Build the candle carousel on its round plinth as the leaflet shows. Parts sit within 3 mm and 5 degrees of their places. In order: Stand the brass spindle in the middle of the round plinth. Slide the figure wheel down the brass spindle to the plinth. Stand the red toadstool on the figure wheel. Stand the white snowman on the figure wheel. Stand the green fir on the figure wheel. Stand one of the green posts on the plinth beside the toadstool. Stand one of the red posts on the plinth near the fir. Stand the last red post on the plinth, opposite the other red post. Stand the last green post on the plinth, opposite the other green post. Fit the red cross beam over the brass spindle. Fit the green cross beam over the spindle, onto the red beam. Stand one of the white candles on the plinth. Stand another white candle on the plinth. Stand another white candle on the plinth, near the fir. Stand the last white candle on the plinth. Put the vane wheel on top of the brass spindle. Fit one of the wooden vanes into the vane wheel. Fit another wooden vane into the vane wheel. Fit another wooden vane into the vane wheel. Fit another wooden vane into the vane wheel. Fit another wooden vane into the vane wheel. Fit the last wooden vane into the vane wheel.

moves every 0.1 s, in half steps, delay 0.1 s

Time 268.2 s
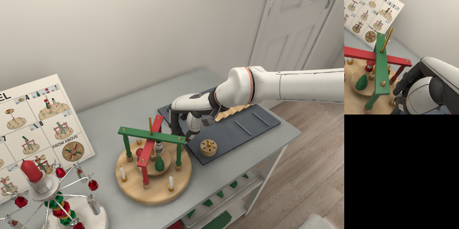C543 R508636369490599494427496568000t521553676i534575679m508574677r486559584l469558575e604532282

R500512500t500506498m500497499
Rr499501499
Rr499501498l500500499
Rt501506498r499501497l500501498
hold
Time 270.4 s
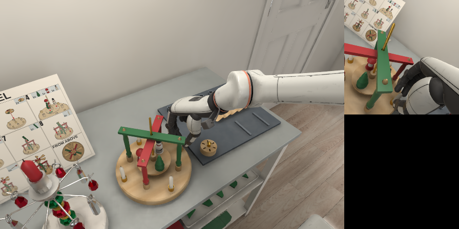C543 R508638369490599494427496568017t521547676i534586678m509586678r486558592l469556583e603532282

R503462500t500486500i500514500m500513500r500499501l501499501
R503448500t500483500i500517500m500516500r500499501
R507444501501496498500t500482500i500518500m500518500r500499501
R522456505501488496500t500486500i500513500m500514500
R538472508501480496500
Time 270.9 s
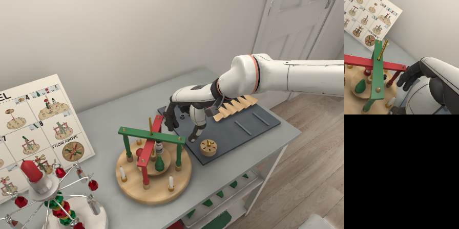C543 R510626369491599495424497565064t521524677i534609678m509609678r486557593l470555584e606532278

R549488510504474495500
R556502508504470495500i500501500
R560516509504468493500
R559526510504468493500
R556542510504470495500
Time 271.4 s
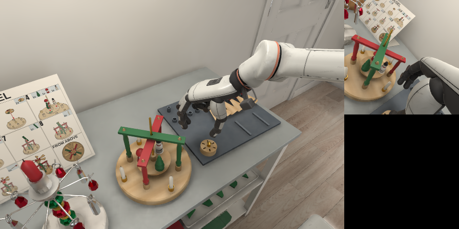C543 R525627372497600498409498541070t521521676i534612678m509612678r486557593l470555584e606532278

R550554508504474495500
R532550506503484497500
R516540503501492498500
R507522501
hold
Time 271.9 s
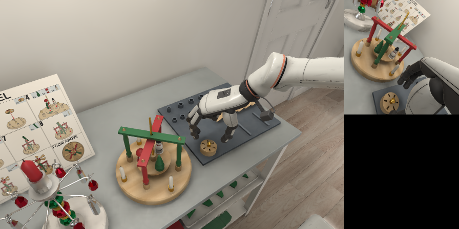C543 R533639373499600500404499528070t521521677i534612678m509612678r486557593l470555584e604532283

R501498498501500498500
hold
R501502498
R500518500
R500536500
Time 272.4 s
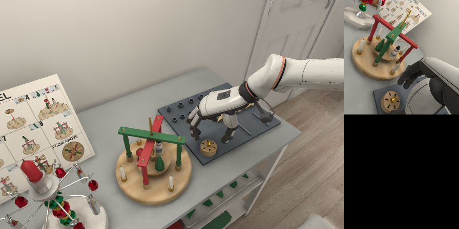C543 R533640373500600500404500528070t521521676i534612678m509612678r486557593l470555584e603532283

R500546500
R501546498
R501538498
R501526498
R501512498500500500500
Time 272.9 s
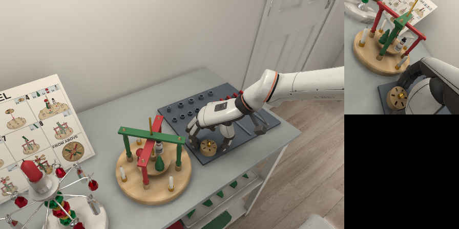C543 R533652373500600500404500528070t521521677i534612678m509612678r486557593l470555584e601533289

hold
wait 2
Rt500505500i500495500m500495500
hold
Rt500505500i500495500m500495500
Rt500504500i500495500m500495500
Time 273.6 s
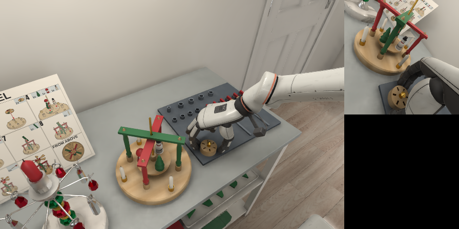C543 R533652373500600500404500528062t521525677i534608678m509608678r486557593l470555584e601533289

Rt500504500i500495500m500495500
Rt500504500i500495500m500495500
Rt500504500i500495500m500495500
Rt500499500i500499500m500495500
Rt500502500i500499500m500499500
Rt501507499i499498499m500499499r500500497l500501498
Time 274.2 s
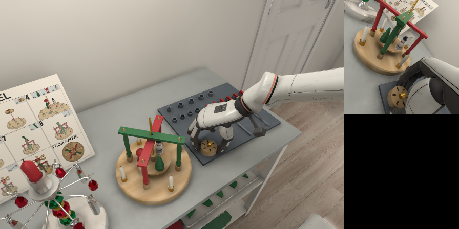C543 R533652373500600500404500528053t521527677i534602678m509600678r486557593l470555584e601533289

Rt501511498i499496499m500499499r500500496l501501496
Rm500498499r500500496
Ri500494499m500496499r500500496l501501496
Rt500508499m500495499r500500496l501501497
Rr500501496l501501497
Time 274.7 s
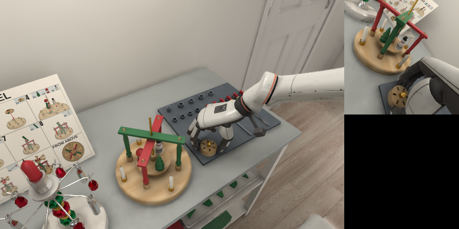C543 R533652373500600500404500528051t521530676i534602678m509601678r486557587l470557579e601533289

Rr500501496l500501497
hold
R501488498m500497499r500501496l500501497
R501470498
R498444499t501509499r500501497l500501497
